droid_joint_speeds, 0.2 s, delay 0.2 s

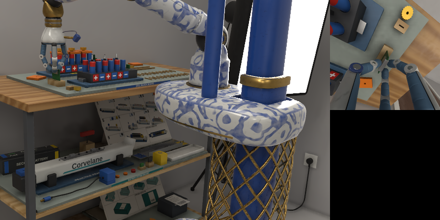R joints -72 59 -64 73 52 77 -79, 495 356 935, 0 -1 -100, 0 100 -1, 15, tips 0 -18 147, 12 7 147, -12 7 146. Torso joints 518. Base. Camera -839 1209 1186, 65 -72 -24, -73 -68 5

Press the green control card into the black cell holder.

[0.00, 0.00, 0.00, 0.00, 0.00, 0.00, 0.00, 0.96, 0.000, 0.000, 0.000, -0.013, -0.008, 0.001, 0.011, -0.008, 0.001, 0.000, 0.000, 0.000, 0.00]
